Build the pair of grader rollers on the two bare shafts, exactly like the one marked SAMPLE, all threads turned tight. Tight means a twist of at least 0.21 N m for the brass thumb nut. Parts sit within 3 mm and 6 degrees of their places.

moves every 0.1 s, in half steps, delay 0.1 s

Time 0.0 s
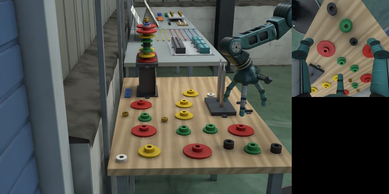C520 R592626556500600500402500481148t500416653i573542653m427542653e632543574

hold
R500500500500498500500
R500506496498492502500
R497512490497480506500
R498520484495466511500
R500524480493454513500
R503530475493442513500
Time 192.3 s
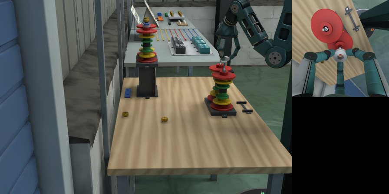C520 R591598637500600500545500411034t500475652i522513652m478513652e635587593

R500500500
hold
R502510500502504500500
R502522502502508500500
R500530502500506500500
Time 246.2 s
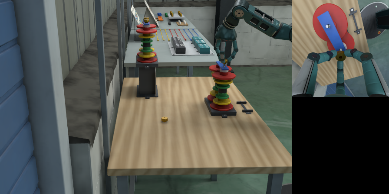C520 R589601637500600500558500419024t500481652i518510652m482510652e660567612

Ri491492496m509492496
R502500499i491492496m509492495
R500498500i491492496m509492495
R499500503i491492496m509492495
R499498503i491492495m509492495
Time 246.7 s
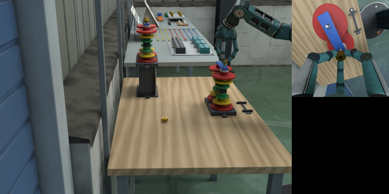C520 R590601637500600500559500419024t500481652i518511652m482510652e660567612

R502496499i491492495m509492495
R502500499i491492495m509492495
R500502500i491492495m509492495
R498504501i491492495m509492495
Ri491492495m509492495
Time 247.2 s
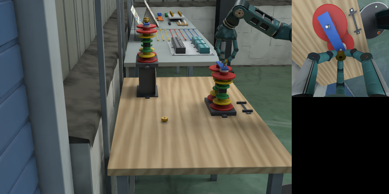C520 R590601637500600500559500419024t500481652i518510652m482510652e660567612

R500504500i491492495m509492495
Ri491492495m509492495
R499500498i491492495m509492495
R499498496i491492495m509492495
Ri491492495m509492495
R497498499i491492495m509492495
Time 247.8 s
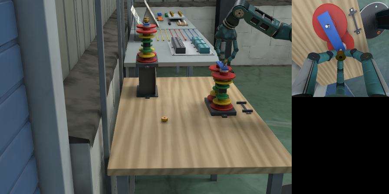C520 R590600636500600500558500419024t500481652i518510652m482510652e660567612

R496498499i491492495m509492495
Ri491492495m509492495
R498500501i491492495m509492495
R500502500i491492495m509492495
R500504500i491492495m509492495
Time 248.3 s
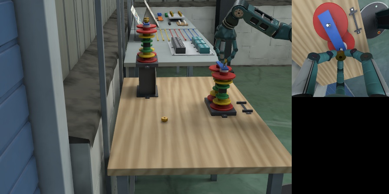C520 R589600636500600500559500419024t500481652i518510652m482510652e660567612

R500504500i491492495m509492495
R502504499i491493495m509492495
R504504501i491493496m509492495
R503502503i491493496m509492495
R501500504i491493496m509491495
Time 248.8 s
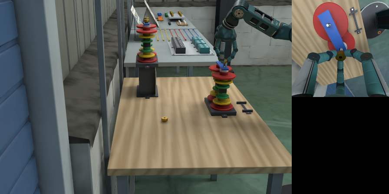C520 R589601636499600500559501419024t500481652i518510652m482510652e660567612

Ri491493495m509492495
R503498503i491492495m509492495
R504498505i491492495m509492495
R501500504i491493495m509492495
R498502501i491493495m509492495
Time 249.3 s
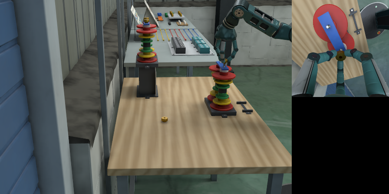C520 R590600637500600500559500419024t500481652i518510652m482510652e660567612

R497504499i491493495m509492495
Ri491493495m509492495
R499504498i491493496m509492496
Ri491493496m509492495
Ri491493496m509492495
